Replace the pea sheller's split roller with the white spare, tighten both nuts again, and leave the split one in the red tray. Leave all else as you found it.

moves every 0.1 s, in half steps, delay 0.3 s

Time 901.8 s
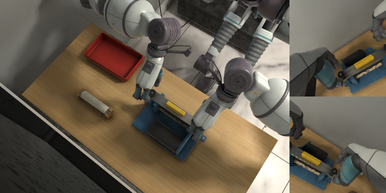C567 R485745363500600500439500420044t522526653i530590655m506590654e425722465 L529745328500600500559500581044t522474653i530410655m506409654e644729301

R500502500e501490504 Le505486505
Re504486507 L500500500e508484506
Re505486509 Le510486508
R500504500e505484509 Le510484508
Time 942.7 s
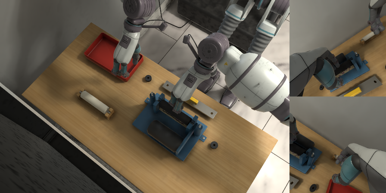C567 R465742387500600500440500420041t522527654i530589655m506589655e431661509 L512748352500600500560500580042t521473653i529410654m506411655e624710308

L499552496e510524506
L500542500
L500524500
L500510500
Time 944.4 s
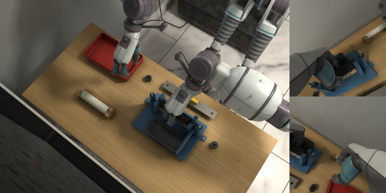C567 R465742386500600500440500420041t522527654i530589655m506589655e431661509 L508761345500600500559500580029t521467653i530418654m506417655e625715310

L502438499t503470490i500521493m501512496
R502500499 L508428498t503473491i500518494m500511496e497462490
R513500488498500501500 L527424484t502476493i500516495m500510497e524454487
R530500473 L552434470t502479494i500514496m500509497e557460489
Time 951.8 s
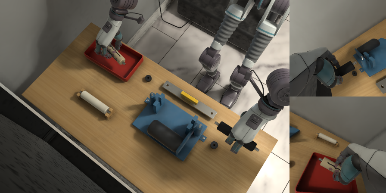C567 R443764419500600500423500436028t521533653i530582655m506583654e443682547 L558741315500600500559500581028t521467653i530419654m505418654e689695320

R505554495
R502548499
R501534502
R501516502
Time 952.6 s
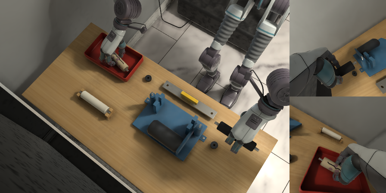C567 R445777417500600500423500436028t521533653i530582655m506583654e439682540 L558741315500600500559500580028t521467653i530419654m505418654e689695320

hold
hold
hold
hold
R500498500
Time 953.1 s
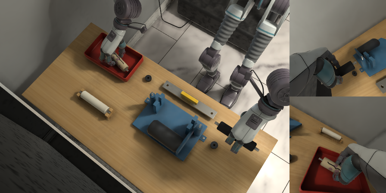C567 R445777417500600500423500436028t522533653i530581655m505583654e439683540 L558741315500600500559500581028t521467653i530419654m505418654e689695320

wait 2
Rt502519495
R500502500t501509498i500494498m500497499
R500504500t500499500i500501500m500501500
hold
Rm500501500
Rt501500500i500501500m500501500
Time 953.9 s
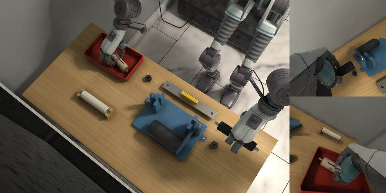C567 R445777417500600500423500436029t522533653i530582654m505583654e439683540 L558741315500600500559500581028t521467653i530419654m505418654e689695320

R500496500t500499500i500502500m500502500
R501480502t500495500i500506500m500505500
R500460500
R498434494500498500500t500497500i500503500
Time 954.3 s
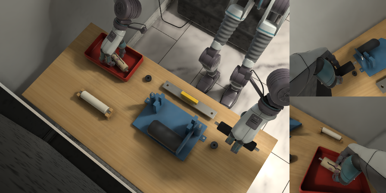C567 R445777417500600500423500436033t522531653i530584655m505584654e439683540 L558741315500600500559500581028t521467653i530419654m505418654e689695320

R493418481
R482426457500494500500
R472448433501490498500
R462472413501488498500
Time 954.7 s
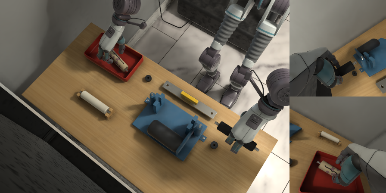C567 R445768416500600500423499436042t522527653i530589655m505589654e440682542 L558741315500600500559500580028t521467653i530419654m505418654e689695320

R458490406500488500500
R458498404499488502500
R458500406498488501500
R458498406498488501500
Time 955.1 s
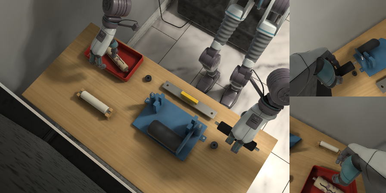C567 R439758402501600501428501431042t522527653i530589655m505589654e436678534 L558741315500600500559500581028t521467653i530419654m505418654e689695320

R458500406498488501500e481486412
R461504407498488501500e484486415
R462508413498488501500e488490423
R470518436499492502500
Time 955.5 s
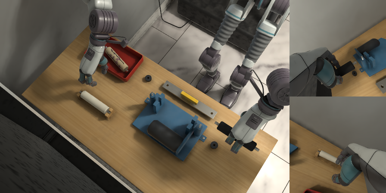C567 R430758383501600501434501425042t522527653i530589655m505589654e431676516 L558741315500600500559500581028t521467653i530419654m505418654e689695320

R480520458499494502500
R491518484
R497508497 Lt500480494i499511497m501506498
hold
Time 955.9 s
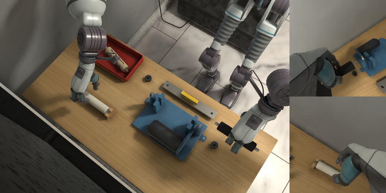C567 R423761367500600501440501420042t522527653i530589655m505589654e428674499 L558741315500600500559500581028t521467653i530419654m505418654e689695320

hold
R507514496
R514528492
R513542494
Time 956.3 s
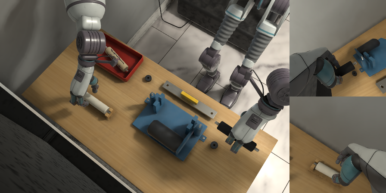C567 R422762365500600500441500420042t522527653i530589655m505589654e428674497 L558741315500600500559500581028t520467653i529418654m506418655e689695320

R506548498 Lt502480495i500512497m500508498
R500548500
R500542500e499512490
R500524500498500501500e500504494 Lt502481495
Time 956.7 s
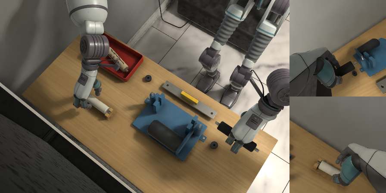C567 R424768364500600500441500420042t522527653i530589655m505589654e427676495 L558741315500600500559500581028t520467653i529418654m506417655e689695320

hold
Lt501483495i500510497m501507497
Lt501483496m501506498
R500500500t500503500i500498500m500499500 Lt501484496
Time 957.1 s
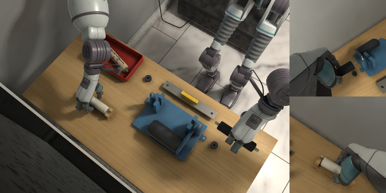C567 R424775364500600500441500420042t522527653i530589655m505589654e427679493 L558741315500600500559500581028t521467653i530418655m506418655e689695320

Rt500506500i500495500m500496500 Lt501483495
Ri500495500
Rt500505500i500495500m500496500
Rt500499500i500496500m500496500 Lt502481495i499511497m500507498
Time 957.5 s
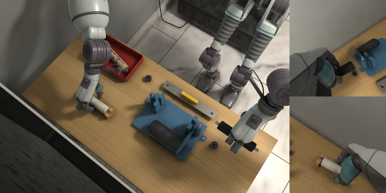C567 R424775364500600500441500420039t522528653i530588655m505588654e427679493 L558741315500600500559500581029t521467653i530419654m507418655e689695320

Ri500499500m500496500 Lt502479494i499512496m500508497
Rt500509498i500495498m500499499
Rt502526493i500486496m501495498
R500496500t504538486i499477492m501490496 Lt502478494i500513497
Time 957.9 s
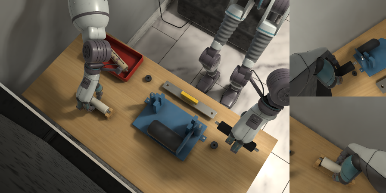C567 R424775364500600500441500420032t522531653i530583655m505583654e427679493 L558741315500600500559500581028t521467653i530419654m506418655e689695320

R500480500t504537486i499477492 Lt502476493i500514496m500508497
R500458500t504534488m500489496
R504428501t503532489 Lt502477493
R512408499t503530490i500479493m500490497
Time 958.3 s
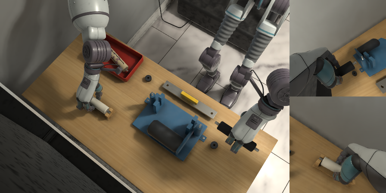C567 R424775364500600500441500420027t522535653i529582654m506583654e427679493 L558741315500600500559500581028t521467653i529419654m506418655e689695320

R529398494t503527491i500481494m501491497e502464508
R547404491500500500500t502525492i500483495m501492497e502458501 Lt502478494i500513496
R567418488498500501500t502523493i500484495m501493497
R582428482t502522494i500485496m500493498
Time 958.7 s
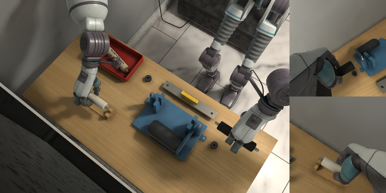C567 R426760364500600499441499420027t522535653i529582654m505583654e427675496 L558741315500600500559500581028t521467653i529419654m506418655e689695320

R597454482499500502500t502521494
R601464477e500480452
R606480478499500502500e501482444
R610488477498500501500e503484433
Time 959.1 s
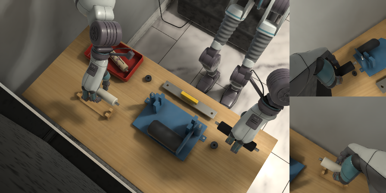C567 R440744361499600498440498420028t521534653i530582654m506583654e428668495 L558741315500600500559500581028t521467653i530419654m506418655e689694320

R612496478498500501500e504490429 Lt502479495i500512497
R610496479497500503500e506488422
R608502479e512494414
R610498477496500501500e515490409 Lt502480495i499511497m500507498
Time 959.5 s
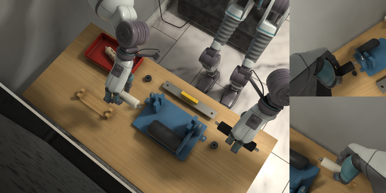C567 R462740356497600496440495420028t522534653i530582655m506583654e428665484 L558741315500600500559500581028t521467653i530419654m506418655e689695320

R610500477498500501500 Lt502481495
R608500479499500502500 Lt502482495i499510497
R604510480499500502500 Lt502483495
R596524480496500501500 Lt502484496m501506498
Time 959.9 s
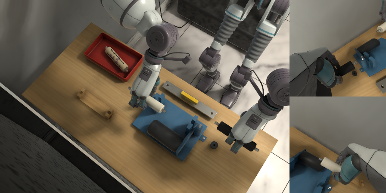C567 R484741352496600493440492420028t522534653i530582655m506583654e430663466 L558741315500600500559500581028t521467653i530418655m506418655e689695320

R569536486 Li500510498
R537538492e515518457
R512526499500500500500
hold
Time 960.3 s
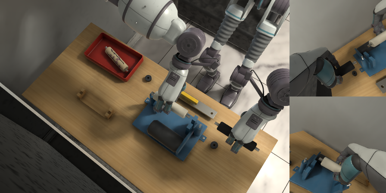C567 R505744347494599492440490421028t522534653i530582655m506583654e435664446 L559741315500600500559500581028t522467653i529418655m506418655e689695320

Lt501485496
Li500509497
R500500500 Lt500486496
R501514502t503521494 Lm500505498
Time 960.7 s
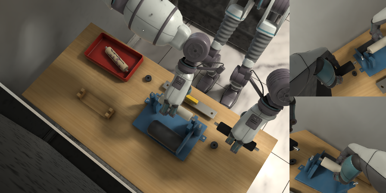C567 R507748347494599492440490421028t522534653i530582655m506583654e438667440 L558741315500600500559500580029t522467653i529418655m506418655e689695320

R499528502499500498500 Lt501484496m500506498
R499540502 Lt501480495i500511497m500507498
R498544501 Lt502478494i500513496m500508497
R501546502 Lt502478494m500509497
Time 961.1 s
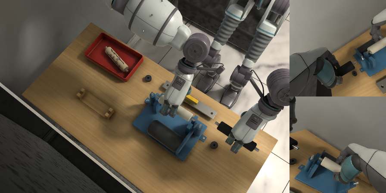C567 R508750347494599492440490421028t522534653i530582655m506583654e437668440 L558741315500600500559500581029t521467653i529418654m506418655e689695320

R502546499
R500546500
R500546500e504526491 Li500513497
R500542500e502524493
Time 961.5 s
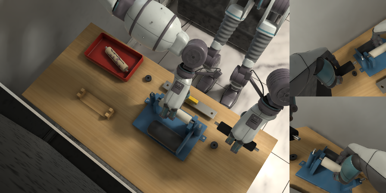C567 R507760347495600491440490421028t522534653i530582655m506583654e437674439 L558741315500600500559500581028t521467653i530418654m506418655e689695320

R501540502e502520493 Lt501479494m501508497
R498522501 Lt501480495i500512497
Lt501481495
Li499511497m500507498
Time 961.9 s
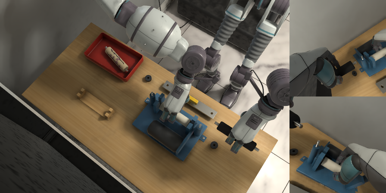C567 R508769347495600492440490421028t522534653i530582655m506583654e438680437 L558741315500600500559500581028t521467653i530418655m506418655e689695320

R500504500 Lt501482496i499510497
R500500500 Lt501483496
hold
hold
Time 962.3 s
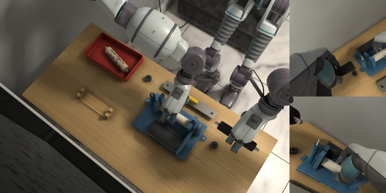C567 R507770347495599491440490421028t522534653i530582655m506583654e438681437 L559741315500600500559500581028t521467653i530419655m506418655e689695320

hold
R500498500
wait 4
R500504500t501510498i500493498m500497499 Lt501484496i500509498
R500506500500502500500t500499500i500500501m500500501 Li500508498m500506498
Ri500501500m500501500 Lt501485497
R499506502500500500500 Lt501486497
Rt500499500i500501499m500501499 Li500508498
R500498500i500501500m500502500 Lt501487497i500507498
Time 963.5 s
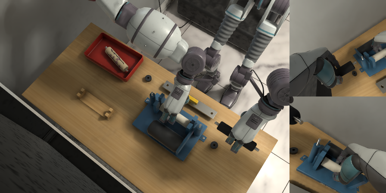C567 R507770347495599491440490421030t522533653i530583655m506583654e438681437 L558741315500600500559500581029t521467653i530418655m506418655e689695320

R500476500t500495500i500505500m500505500 Lm500505498
R500450500m500504500
R501418502m500502500
R499398504t500499500 L499498502m500506498
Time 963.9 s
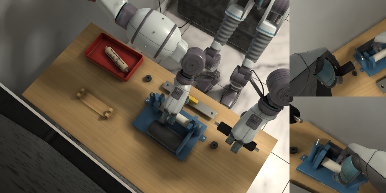C567 R507771347495599491440490421033t522532653i530584654m506585654e438681437 L558741315500600500559500581029t521467653i530418655m506418655e689695320

R487394514e491430536 L484498510t501486497i500508498
R470406529501500498500e482436563 L466498520
R443434550503500497500e473458594 L440498533
R423464568505500497500t499500500e465480623 L421498546
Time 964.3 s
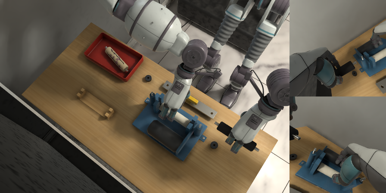C567 R507756347495599491440490421041t522527653i530589655m506589654e437673440 L558741315500600500559500581029t521467653i530418655m506418655e689695320

R411488578505500497500e468496635 L409500553
R410496580505500497500e474504642 L407496554
R412502580506500498500e480514642 L411498553
R414498579506500498500e490514641 L412496551
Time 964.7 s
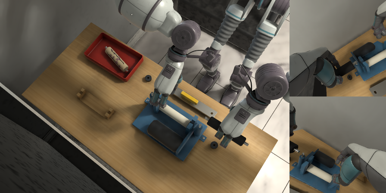C567 R498742357496600493440492421041t522527653i530589655m506589654e432664458 L548741321500600500559500581029t521467653i530418655m505418655e676698314

R414500579508500498500e498516639 L412500551500502500500
R417500576505500497500 L411502553
R432502564503500497500 L412512551
R450502546504500499500 L421524546
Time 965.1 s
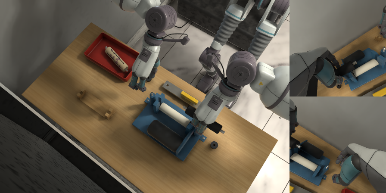C567 R480741373498600496440496420041t521527653i530589655m506589654e428665487 L529741332500600500559500581029t521467653i530418655m505418655e651702308

R475500521 L448532530e433522506
Re503496512 L475534515e468518504
L492522502e492510502
R502496499 Lt500487497i500507498e500504500
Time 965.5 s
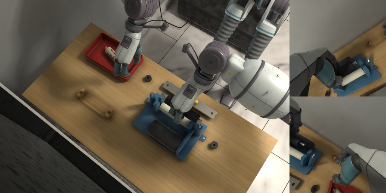C567 R465742387500600499440499420041t521527653i530589655m506589654e430670510 L511744343500600500560500580029t521467653i530418655m505418655e628707308

Re501494502
hold
L500498500
Lt500485496i500508498
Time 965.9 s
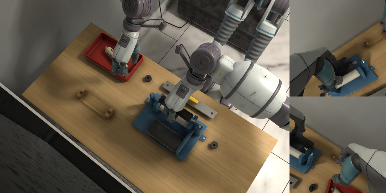C567 R465742387500600500440500420041t521527653i530589655m506589654e430670512 L508749344500600500560500580029t521467653i530418655m505418655e623709308

hold
R501500498
L502498499
hold
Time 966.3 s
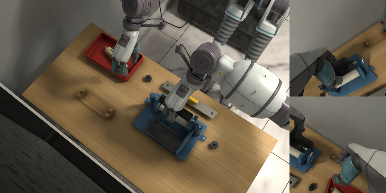C567 R464742388500600500440500420041t521527653i530589655m506589654e430669512 L508749345500600500560500580029t521467653i530418655m505418655e623709308

hold
hold
L498508501500498500500
L499520502
